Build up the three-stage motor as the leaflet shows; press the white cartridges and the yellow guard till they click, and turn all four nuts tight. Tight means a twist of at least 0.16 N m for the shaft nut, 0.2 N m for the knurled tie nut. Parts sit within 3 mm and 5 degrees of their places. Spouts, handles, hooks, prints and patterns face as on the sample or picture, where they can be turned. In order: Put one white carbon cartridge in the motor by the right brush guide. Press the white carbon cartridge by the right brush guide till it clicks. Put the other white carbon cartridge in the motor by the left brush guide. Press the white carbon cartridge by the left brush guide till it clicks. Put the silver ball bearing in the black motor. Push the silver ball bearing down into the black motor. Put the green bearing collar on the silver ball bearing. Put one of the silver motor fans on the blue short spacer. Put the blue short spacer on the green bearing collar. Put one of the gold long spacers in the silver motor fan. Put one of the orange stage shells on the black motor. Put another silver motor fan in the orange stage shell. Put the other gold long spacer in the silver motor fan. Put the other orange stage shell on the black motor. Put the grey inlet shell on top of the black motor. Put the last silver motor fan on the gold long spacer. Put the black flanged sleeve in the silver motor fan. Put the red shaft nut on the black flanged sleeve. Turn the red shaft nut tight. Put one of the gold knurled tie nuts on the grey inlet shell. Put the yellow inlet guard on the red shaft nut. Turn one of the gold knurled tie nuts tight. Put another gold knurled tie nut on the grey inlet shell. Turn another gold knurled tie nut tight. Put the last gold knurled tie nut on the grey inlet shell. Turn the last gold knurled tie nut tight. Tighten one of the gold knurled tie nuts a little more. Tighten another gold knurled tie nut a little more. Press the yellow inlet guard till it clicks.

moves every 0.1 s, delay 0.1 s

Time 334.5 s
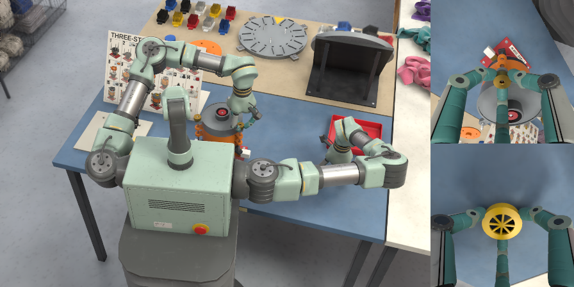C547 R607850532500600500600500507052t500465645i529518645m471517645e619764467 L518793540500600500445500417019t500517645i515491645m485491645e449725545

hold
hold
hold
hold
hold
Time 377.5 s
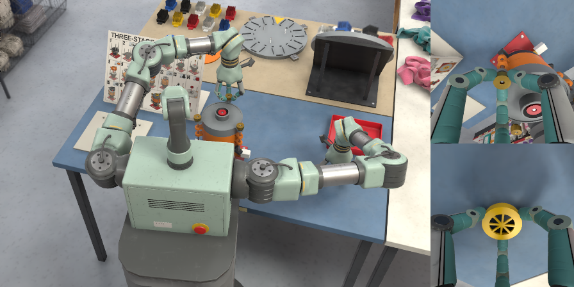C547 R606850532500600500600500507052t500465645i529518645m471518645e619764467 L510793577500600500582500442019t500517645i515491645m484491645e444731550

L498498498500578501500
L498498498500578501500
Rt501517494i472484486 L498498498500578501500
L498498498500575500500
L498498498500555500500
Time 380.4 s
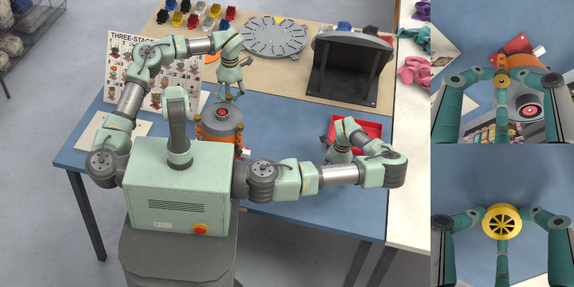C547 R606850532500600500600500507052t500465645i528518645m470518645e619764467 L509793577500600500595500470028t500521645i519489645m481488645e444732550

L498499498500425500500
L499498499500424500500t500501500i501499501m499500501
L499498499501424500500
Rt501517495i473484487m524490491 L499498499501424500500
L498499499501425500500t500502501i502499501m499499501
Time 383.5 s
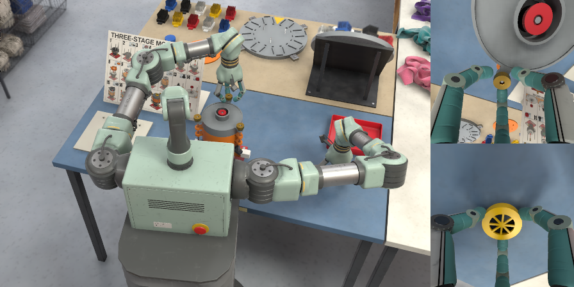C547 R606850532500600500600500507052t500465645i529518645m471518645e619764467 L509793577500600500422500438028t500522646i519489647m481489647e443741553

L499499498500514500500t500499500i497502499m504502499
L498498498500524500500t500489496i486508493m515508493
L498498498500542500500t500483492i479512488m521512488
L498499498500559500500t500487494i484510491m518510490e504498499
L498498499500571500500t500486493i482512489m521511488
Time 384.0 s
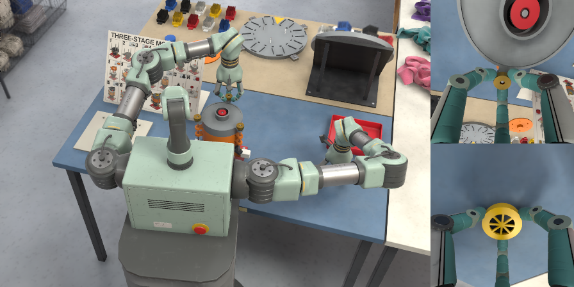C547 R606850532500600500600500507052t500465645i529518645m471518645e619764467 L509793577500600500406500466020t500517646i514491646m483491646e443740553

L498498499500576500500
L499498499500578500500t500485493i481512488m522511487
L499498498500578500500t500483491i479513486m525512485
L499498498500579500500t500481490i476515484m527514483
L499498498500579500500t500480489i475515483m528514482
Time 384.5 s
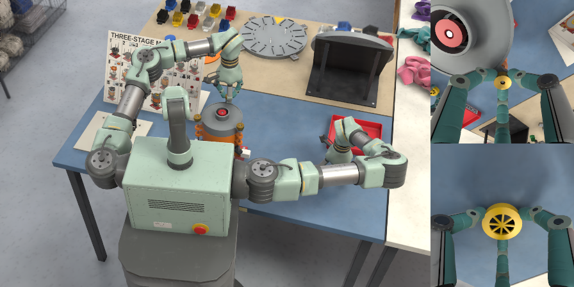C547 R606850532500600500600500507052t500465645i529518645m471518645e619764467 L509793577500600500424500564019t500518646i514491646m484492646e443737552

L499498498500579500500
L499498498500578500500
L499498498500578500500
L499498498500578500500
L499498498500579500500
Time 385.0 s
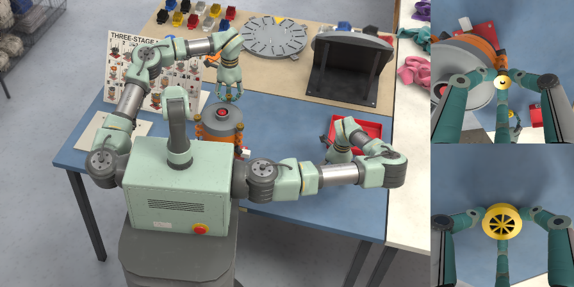C547 R606850532500600500600500507052t500465645i529518645m471518645e619764467 L509793577500600500511500599019t500518646i515492646m484492646e443735551

L499498498500579500500
L499498497500579500500
L499498497500578500500
L499498497500578500500
L499498497500578500500i473514482m526514483
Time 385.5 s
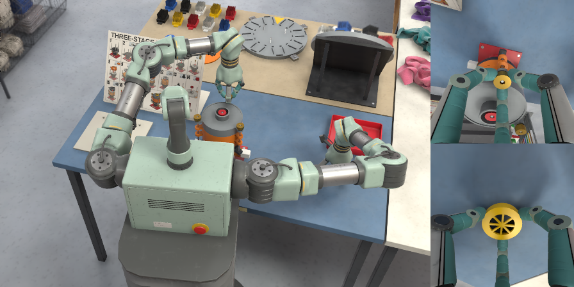C547 R606850532500600500600500507052t500465645i529518645m471518645e619764467 L509793577500600500593500536019t500518646i515492646m485491646e444732550

L499499497500579500500
L498499497500579500500
L498498497500579500500
L498498497499579500500e504503500
L498498498499578501500
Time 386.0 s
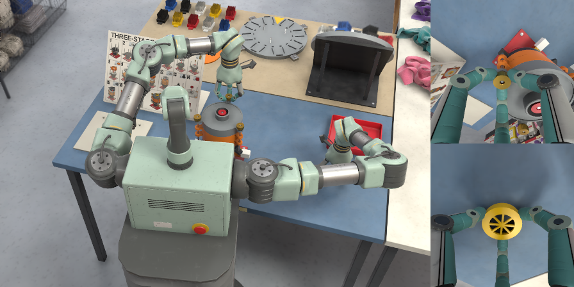C547 R606850532500600500600500507052t500465645i529518645m471518645e619764467 L510793577500600501567500426019t500517645i515492646m485491646e444730549

L498499498500578501500
L498499498500578500500
L498499498500575500500m526515482
L498499498499555500500
hold
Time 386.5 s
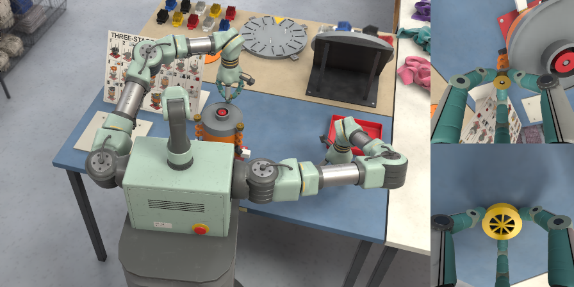C547 R606850532500600500600500507052t500465645i529518645m471518645e619765467 L510793577500600500476500403019t500517645i515491646m484491646e444730549

Rt501517494i472485486
L498498498500503500500
hold
hold
hold
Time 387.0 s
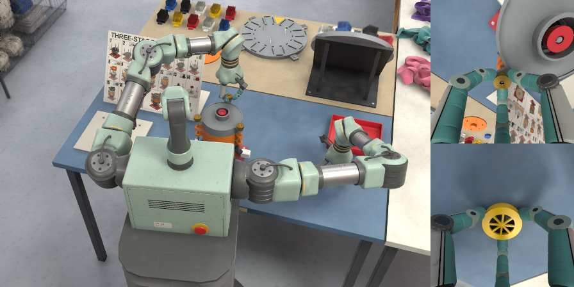C547 R606850532500600500600500507052t500465645i529518645m471518645e619765467 L510793577500600500451500413019t500517645i514491646m484491646e444730549

L498498498500497500500t500490495i486508492m515508492
L498498498500492500500t500499500i499500500m501500500
L498499498500473500500t500502500i501499500m499499500
L498499498500452500500t500503500i502499500m498499500
L498499499500435500500t500504499i502499499m497500499
L499499499500427500500t500505500i505497499m495499499
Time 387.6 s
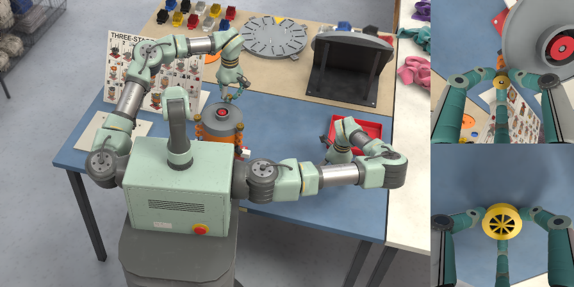C547 R606850532500600500600500507052t500465645i529518645m471518645e619765467 L509793577500600500472500404024t500519646i517490647m482489647e444730549

L499499499501425500500t500505501i505496500
L499499499501425500500i504497500m497498500
L498499499501425500500t500502501i502499501e501507502
L498499499500425499500
L498499499500424499500t500501500
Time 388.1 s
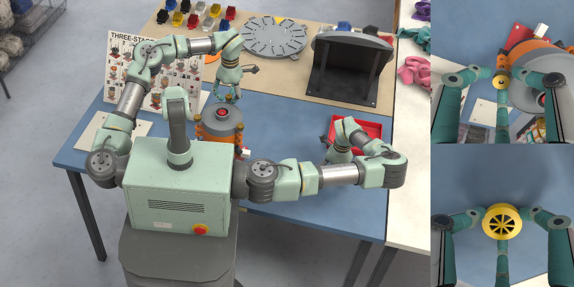C547 R606850532500600500600500507052t500465645i529518645m471518645e619765467 L510793577500600500567500426035t500525646i523487646m478487646e444731549

L498498499500424499500
L499499498500424500500
L499498498500425500500
L499499498500425500500
L498498499501425500500
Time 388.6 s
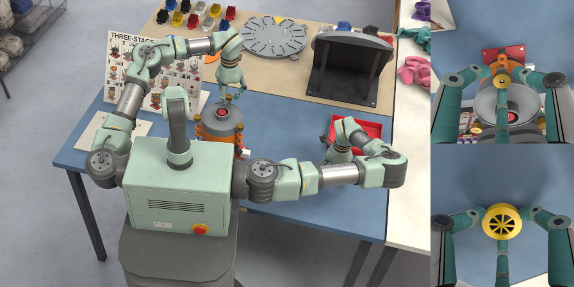C547 R606850532500600500600500507052t500465645i529518645m471518645e619764467 L509793577500600500598500522036t500526646i523487647m478487646e444733550

L498499499500425500500
L498499499500425500500
L499499499500425500500
L499499499500425500500e503510502
L499499498500425500500
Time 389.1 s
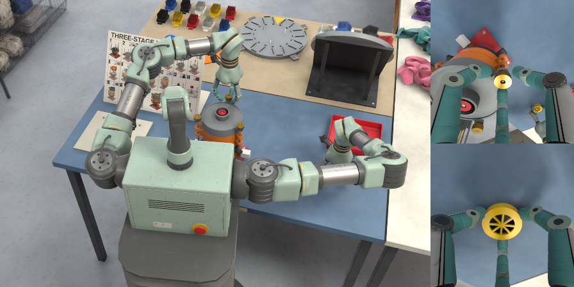C547 R606850532500600500600500507052t500465645i529518645m471518645e619764467 L509793577500600500530500595036t500526646i523487647m478487646e443734551

L499499498500424500500
L498498499500424500500
L498498499500424500500
L498499499500425500500
L499499499500425500500
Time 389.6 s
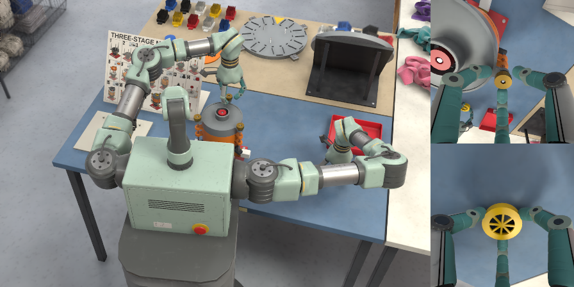C547 R606850532500600500600500507052t500465645i529518645m471518645e619764467 L509793577500600500432500574036t500526646i523487647m478487646e443737552

L499499498501425500500
L499498498501425500500
L499499498500425500500
L498499499500429499500e503513503
L498499499500448500500
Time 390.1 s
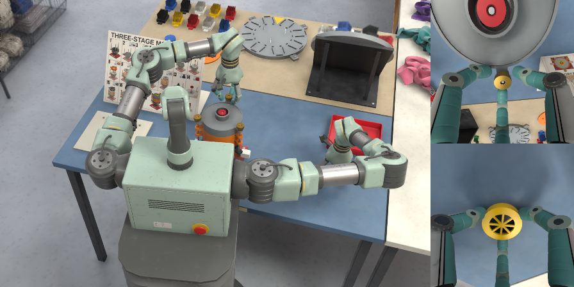C547 R606850532500600500600500507052t500465645i529518645m471518645e619764467 L510793577500600500402500478036t500526646i523487647m478487646e443739552

L498499499500470500500
L499499499500489500500
hold
hold
hold
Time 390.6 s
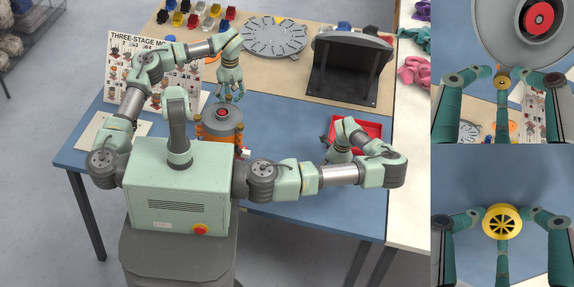C547 R606850532500600500600500507052t500465645i529518645m471518645e619764467 L509793577500600500422500437036t500526646i523487647m478487646e443742553

L498498498500501500500t500492500i492504500m506504500
L498498498500502500500t500496500i497502499m502501500
L498498498500504500500t500491497i488507495m511506496
L498499499500506500500t500495500i495503500m504502500
L499499499500514500500t500497501i498501501m499499501
L499499499500524500500t500499499i496502498m504502498
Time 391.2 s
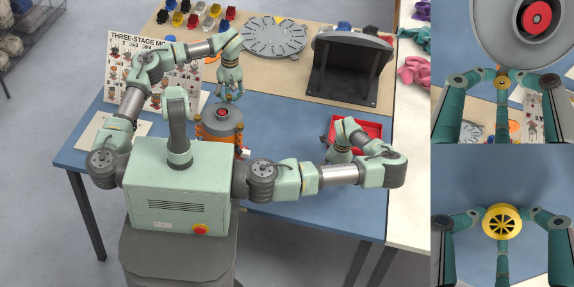C547 R606850532500600500600500507052t500465645i529518645m471518645e619764467 L509793577500600500420500440022t500518645i516491645m482490646e443742553

L499500499500542500500t500490494i485509491m516509491
L499499499500559500500t500484490i479513485m524513485
L498499499500571500500m522512487
L498498498500576499500t500484492m522511487
L498498499500578499500i480512487
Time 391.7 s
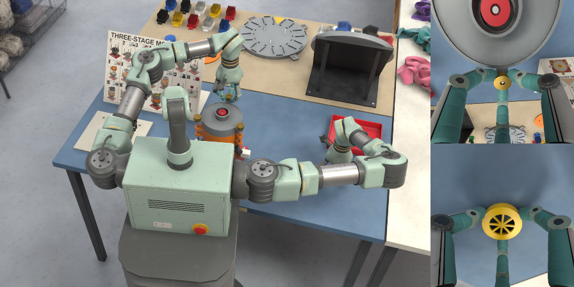C547 R606850532500600500600500507052t500465645i529518645m471518645e619764467 L509794577500600500400500494019t500517645i514492645m483491645e443739552

L499498499500578500500t500482490i478513484m525512484
L499498498500579500500
Rt501518494i473485487m524489491 L499498498500579500500
L499498498500579500500i478513485m524512485
L499498498500578500500
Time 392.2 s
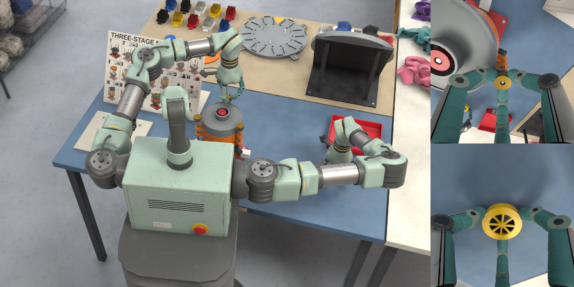C547 R606850532500600500600500507052t500465645i529518645m470518645e619764467 L509794577500600500458500591019t500517645i514492645m484491645e443735551

L499498498500578500500
Rt501517494i474485488 L499498497500578500500
L499498497500579500500
L499498497500579500500
L499498497500579500500e504500499
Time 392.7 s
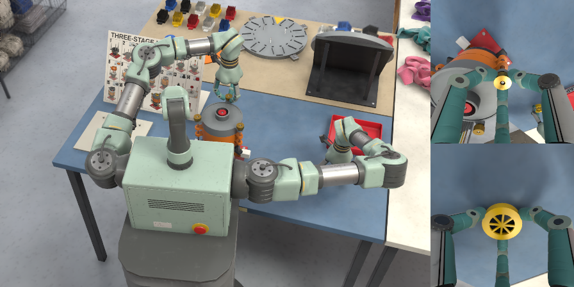C547 R606850532500600500600500507052t500465645i529518645m470518645e619764467 L509794577500600500552500585019t500518645i515492645m484491645e443733551

L499498497500579500500
L499498497500578500500
L499498497500578500500
L499498497500578500500
L498498497500579500500
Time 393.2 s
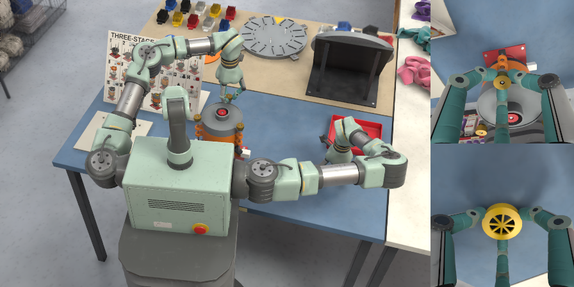C547 R606850532500600500600500507052t500465645i529518645m470518645e619764467 L510794577500600500600500493019t500517645i515492645m485491645e444732550

L498498497500579501500i476513484m522514485
L498498497500579501500
L498498497500578501500
L498498498499578500500
L498498498499578500500
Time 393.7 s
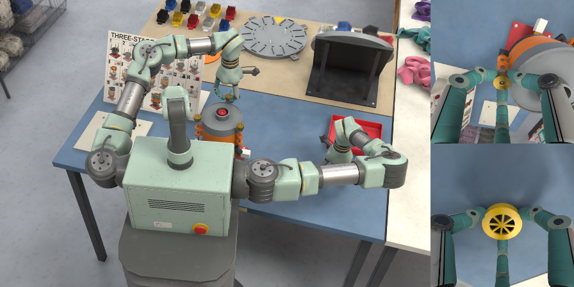C547 R607850532500600500600500507052t500465645i529518645m470518645e619764467 L510794577500600501540501408019t500517645i515492645m484491645e444731549

L498498498500575500500
L498498498500555500500
hold
hold
hold
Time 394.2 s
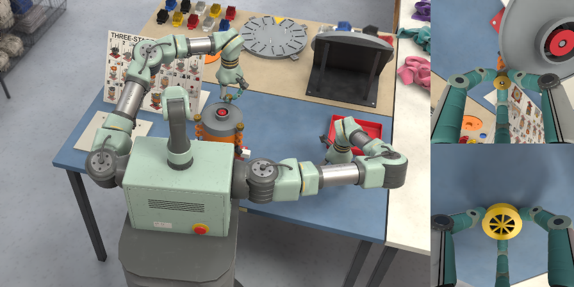C547 R606850532500600500600500507052t500465645i529518645m470518645e619764467 L510794577500600500453500411019t500517645i515491645m484491645e444730549

L498498498
hold
L498498498500499500500t500491496i487507493m512507494
L498498498500497500500t500501500i499500500m501500500
L498498498500484500500t500502500i501499500m499499500
L498499498500463500500t500503500i502499500m498499500
L498499499500443500500t500503500i502499500m498500500
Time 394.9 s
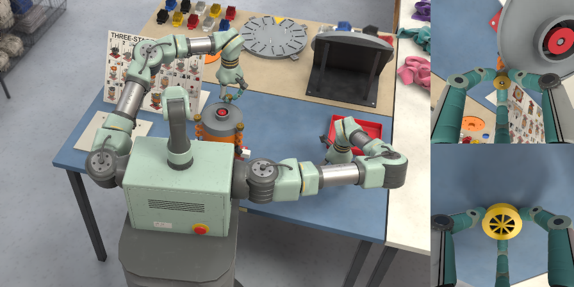C547 R606850532500600500600500507052t500465645i529518645m470518645e619764467 L510794577500600500455500411023t500519645i516490646m483489646e444730549

L498499499500431500500t500502500e503507502
L499499499501427500500i501499499m499500499
L499499499501425500500
L498499499501425500500
L498498498500425499500
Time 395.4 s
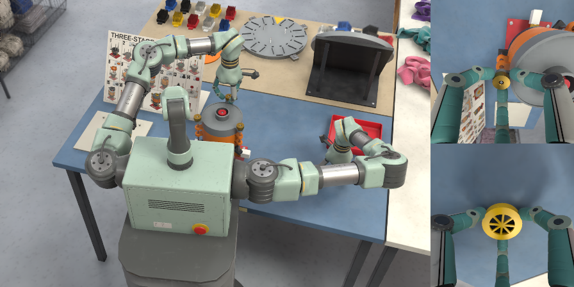C547 R606850532500600500600500507052t500465645i529518645m470518645e619764467 L509794577500600500541500409027t500521645i519489645m481489645e444731549

L498498498500425499500t500502501i502499501m499499501
L499499499500425499500t500503501m498499501
L499499499500425500500i502499501
L499499499500425500500t500502501i502499501m498499501
L499499499500426500500t500502501
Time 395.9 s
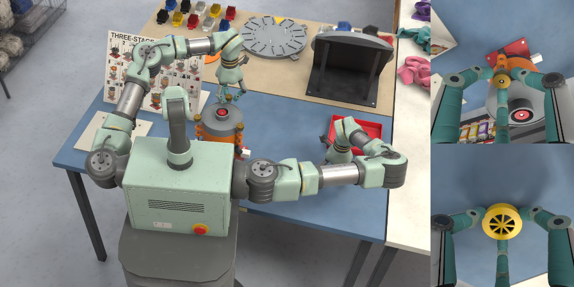C547 R606850532500600500600500507052t500465645i529518645m470518645e619764467 L509794577500600500599500490031t500524646i520488646m479488646e444732550

L498499499500425500500m499499501e502508502
L498499499500425500500
L498498499500425500500t500501500i501499500
L499498499501425500500
L499498499501425500500
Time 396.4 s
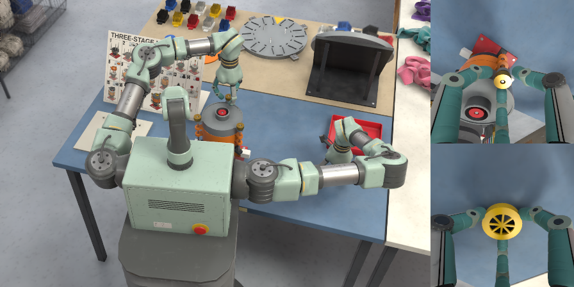C547 R606850532500600500600500507052t500465645i529518645m470518645e619764467 L509794577500600499559500580036t500525647i522488646m478484647e443734551

L500499500501425500500m500505499
L500499501501425500500m497511499
L501499502501425500500m493515500
L501499502501425499500e501509502
L499499499500425499500m498502500
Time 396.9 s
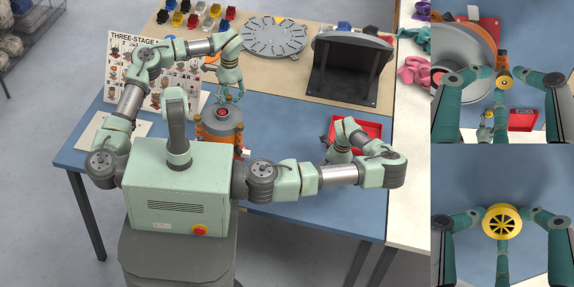C547 R606850532500600500600500507052t500465645i529518645m470518645e619764467 L509794577500600500461500592035t500526647i522487646m479487646e444735551

L497498498500425499500m500498500
L497498498500425500500
Rt501517494i473484487m524490490 L498499498500425500500m500498500
L499499498500425500500
L499499499500425500500e504512502
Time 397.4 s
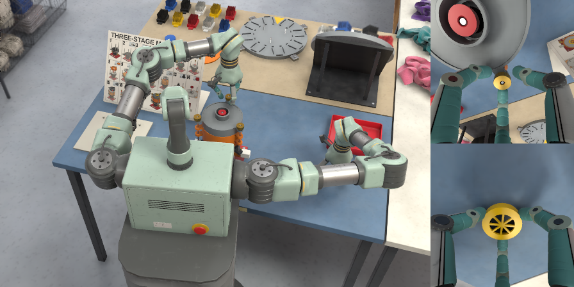C547 R606850532500600500600500507052t500466645i529518645m470518645e619764467 L509794577500600500401500513036t500526647i522487646m477488646e443738552

L499499499500438500500i500500501
L499499498500460500500
hold
hold
hold
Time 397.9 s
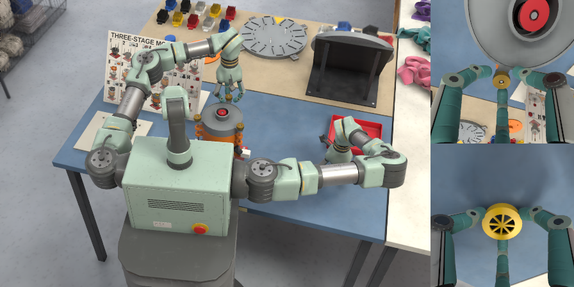C547 R606850532500600500600500507052t500466645i529518645m471518645e619764467 L509794577500600500420500441036t500526646i523487647m477487646e443741553

hold
R498498500
hold
hold
L498499499
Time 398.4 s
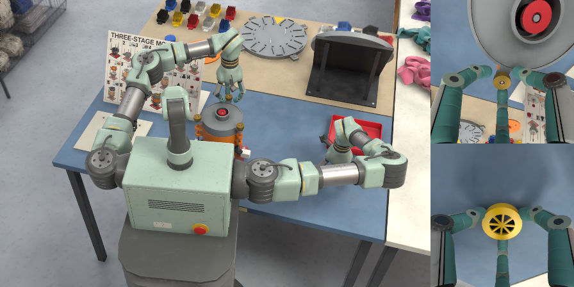C547 R606850532500600500600500507052t500466645i529518645m471518645e619764467 L509794577500600500420500440036t500526646i522487647m477487646e443741553

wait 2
Lt500492500i492505499m507503500
L499499499500502500500t500497500i497502499m502501500
L499499499500503500500t500491497i488507495m511506496
L499500499500506500500t500484492i479512488m521512489
L499499499500513499500t500479489i473515482m526515483
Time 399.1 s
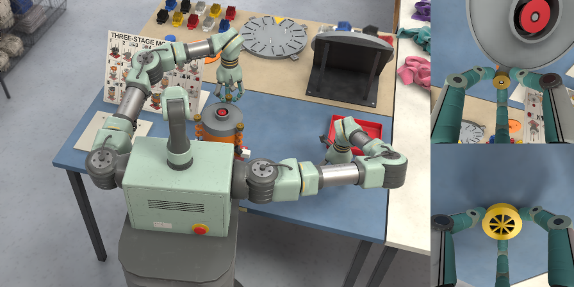C547 R606850532500600500600500507052t500466645i529518645m471518645e619764467 L509794577500600500419500442025t500521646i517490646m482489646e443741553

L498499499500524499500t500484492i477513486m521512487
L498498498500540500500t500485493i479512487m520511488
L498498499500555500500m521510488
L498498499500565500500t500484492i478513486m522511487
Rt501517494i473485487m525489490 L498498499500569500500t500483492i477514485m524511486
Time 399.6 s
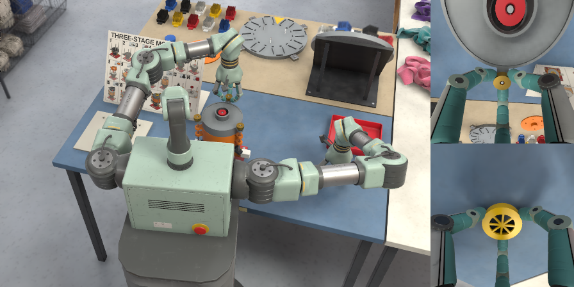C547 R606850532500600500600500507052t500466645i529518645m471518645e619764467 L509794577500600500403500476019t500517645i515491645m484492645e443740553

L498498499500570500500t500483491i477515484m524511485
L498498499500570500500t500483491i476515484m525512485
L499498498500571500500
L499498498500571500500
L499498498500571500500
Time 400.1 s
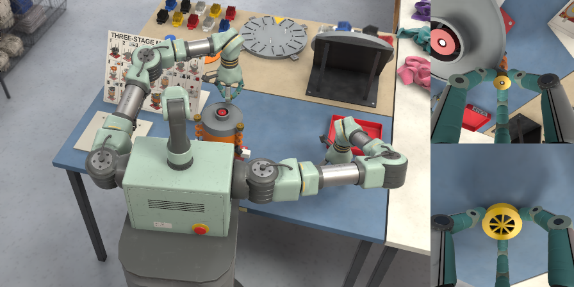C547 R606850532500600500600500507052t500466645i529518645m471518645e619764467 L509794577500600500425500566019t500517645i515491645m484491645e443737552

L499498498500571500500
L498498498500571500500
L498498498500571500500
L498498498500571500500
L498498498500571500500
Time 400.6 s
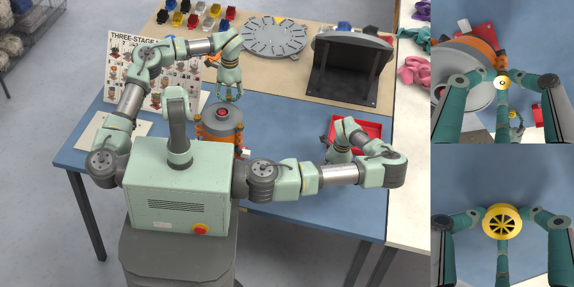C547 R606850532500600500600500507052t500466645i529518645m471518645e619764467 L509794577500600500514500599019t500517645i515491645m484492645e443734551

L498498498500571500500
L498498498500568500500
L498498498500549500500
L498498498500528500500t500482490m525510484
hold
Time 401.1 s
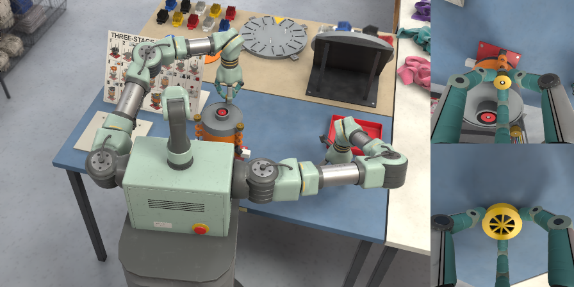C547 R606850532500600500600500507052t500466645i529518645m471518645e619764467 L509794577500600500588500547019t500518645i515491645m484492645e444732550

hold
hold
hold
L498498498500515500500t500477486i471518477m530513478
L498498498500528500500t500476486i470519476m532514477
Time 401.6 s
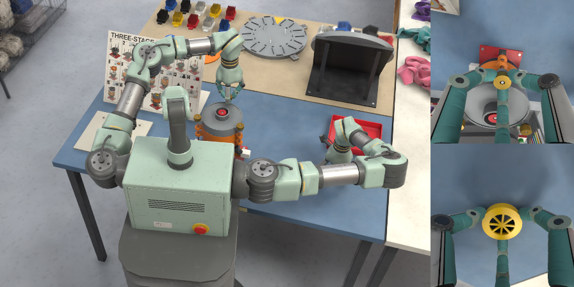C547 R606850532500600500600500507052t500466645i529518645m471518645e619764467 L509794577500600500592500538019t500517645i515491645m484492645e444732550

L498498498500528500500i470519475
L498498498500518500500
hold
hold
hold
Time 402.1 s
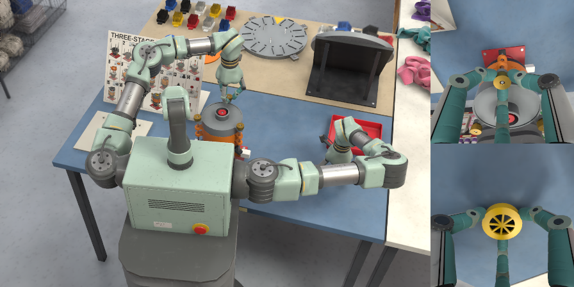C547 R606850532500600500600500507052t500466645i529518645m471518645e619764467 L509794577500600500599500512019t500517645i515491645m485492645e444732550

hold
L498498498500515500500
L498498498500528500500
L498498498500528500500
L498498498500518500500
hold
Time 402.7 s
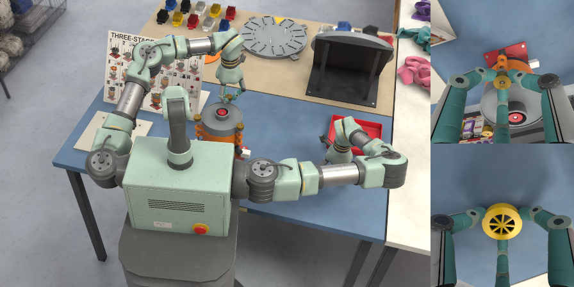C547 R606850532500600500600500507052t500466645i529518645m471518645e619764467 L509794577500600500600500491019t500517645i515491645m484492645e444732550

hold
hold
hold
L498498498500511500500i470521475m533513476
L498498498500519500500
L498498498500520500500
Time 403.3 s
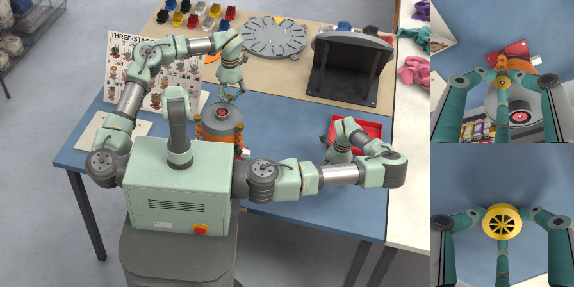C547 R606850532500600500600500507052t500466645i529518645m471518645e619764467 L510794577500600500598500483019t500517645i514491645m484492645e444731550

hold
hold
hold
hold
L498498498500515500500
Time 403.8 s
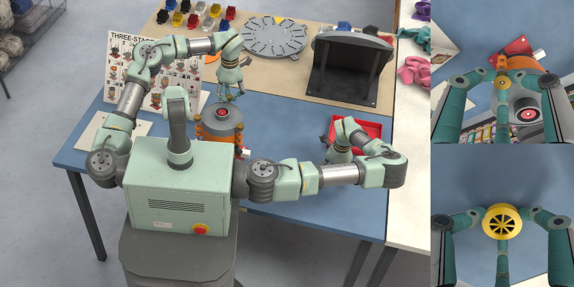C547 R606850532500600500600500507052t500466645i529518645m471518645e619764467 L510794577500600500594500466019t500517645i514491645m484492645e444731550

L498498498500528500500
L498498498500529500500
Lm533512477
hold
Li472523475m534511476
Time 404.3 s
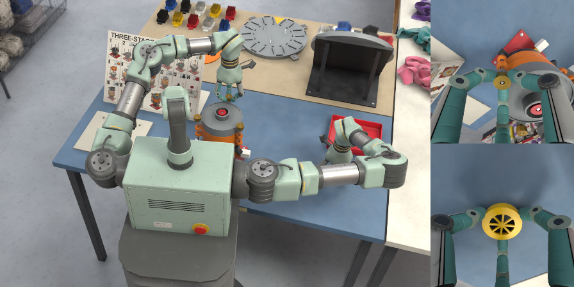C547 R606850532500600500600500507052t500466645i529518645m471518645e619764467 L510794577500600500582500443019t500517645i514490645m484493645e444731549

hold
hold
L497498498500511500500
L497498498500520500500
L497498498500520500500
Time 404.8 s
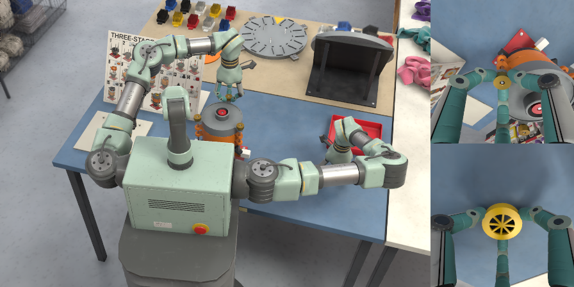C547 R606850532500600500600500507052t500466645i529518645m471518645e619764467 L510794577500600500578500438019t500517645i514491645m484493645e444731549

L497498498500513500500i472523475m534510477
hold
hold
hold
L498498498500508500500i472524475m535509477
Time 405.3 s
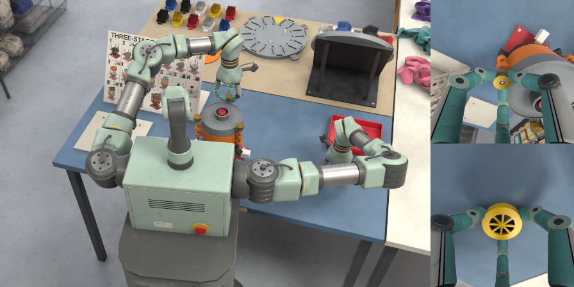C547 R606850532500600500600500507052t500466645i529518645m471518645e619764467 L510794577500600500569500427019t500517645i514490645m484493645e444731549

L498498498500513500500
L497498498500513500500
hold
hold
Li473525474m535508476
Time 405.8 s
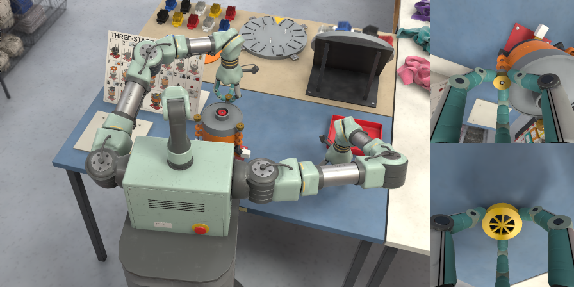C547 R606850532500600500600500507052t500466645i529518645m471518645e619764467 L510794577500600500560500420019t500517645i514490645m484493645e444731549

hold
hold
L497498498500508500500
L498498498500514500500
L498498498501514500500
